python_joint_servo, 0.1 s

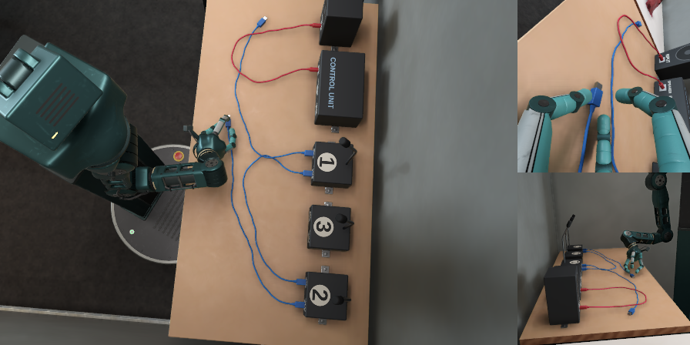R joints -33 -18 118 47 -112 -6, 161 274 39, -8 84 -53, 84 35 43, 36, tips 0 -26 152, 23 13 153, -23 13 153. Torso joints 682. Base. Camera 483 -72 1487, -10 18 -98, 87 49 0
arm.servo_j([-0.582, -0.322, 2.062, 0.829, -1.958, -0.111])
arm.gripper.move(0.036)
arm.move_thumb(0.000, -0.026, 0.152)
arm.move_index(0.023, 0.013, 0.153)
arm.move_middle(-0.023, 0.013, 0.153)
torso.move(0.682)
base.move(0.000, 0.000, 0.000)

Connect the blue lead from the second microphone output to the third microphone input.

arm.servo_j([-0.612, -0.307, 2.047, 0.832, -1.936, -0.089])
arm.move_thumb(0.000, -0.027, 0.152)
